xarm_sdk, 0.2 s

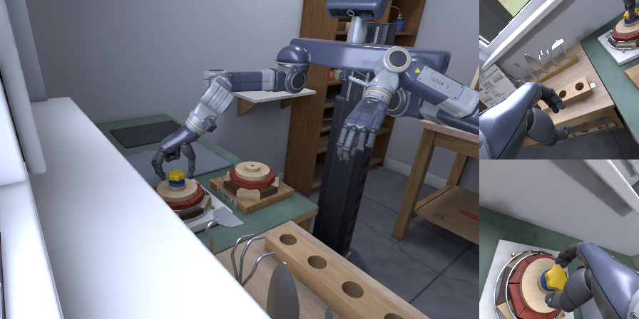R 663 -180 131, 0 0 -100, 78 -63 0, 58, tips 14 10 124, 24 81 125, 6 83 125, -10 41 60, -22 39 55. L 413 192 235, 0 0 -100, -100 0 0, 30, tips 15 -24 124, 24 -69 125, 7 -70 125, -10 -40 66, -22 -39 59. Base. Camera 1125 444 533, -69 -59 -42, -66 75 4
right.set_servo_cartesian([662.7, -179.6, 131.2, 179.9, 0.0, 51.2])
right.set_gripper_position(510)
right.move_thumb(14.4, 9.6, 124.1)
right.move_index(23.6, 81.5, 125.2)
right.move_middle(6.2, 82.9, 125.0)
right.move_ring(-9.9, 41.1, 59.8)
right.move_little(-21.6, 38.9, 54.7)
left.set_servo_cartesian([412.5, 192.1, 234.6, 179.9, -0.1, -90.2])
left.set_gripper_position(268)
left.move_thumb(14.9, -24.4, 124.5)
left.move_index(24.0, -69.5, 125.1)
left.move_middle(6.8, -69.8, 125.2)
left.move_ring(-9.9, -40.1, 66.2)
left.move_little(-21.6, -39.1, 59.3)
base.move(0.0, 0.0, 0.0)

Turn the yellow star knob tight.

right.set_servo_cartesian([662.6, -179.4, 134.0, 179.9, 0.0, 51.2])
right.set_gripper_position(506)
right.move_thumb(14.9, 10.0, 124.2)
right.move_index(23.5, 82.1, 125.2)
right.move_middle(6.1, 83.1, 124.9)
right.move_ring(-9.9, 41.1, 64.7)
right.move_little(-21.1, 39.0, 56.5)
left.set_servo_cartesian([412.5, 192.2, 234.5, 179.9, 0.0, -90.2])
left.set_gripper_position(269)
left.move_thumb(14.8, -24.8, 124.3)
left.move_ring(-9.9, -40.3, 66.4)
left.move_little(-20.9, -39.1, 59.2)
base.move(0.1, 0.1, 0.0)
